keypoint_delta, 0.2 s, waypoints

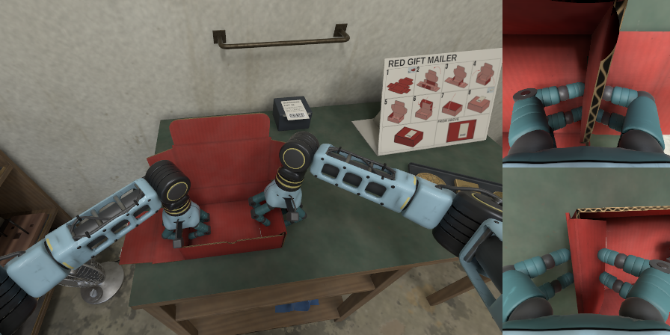R 54 561 320, -20 97 -17, -97 -21 -8, 30, tips 19 -25 110, 19 21 109, -19 25 109, -19 -23 109. L -163 602 307, 1 100 1, -99 1 -13, 0, tips 19 5 106, 19 -7 106, -19 -5 106, -19 8 106. Base. Camera 594, 0 74 67, 100 0 0

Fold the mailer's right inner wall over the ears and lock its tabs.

R492512504510495491557512494t500514491i500481487m500480487r500520485 L499511500496500498505500500t500491495i500514490m500512490r500487491 B500500500
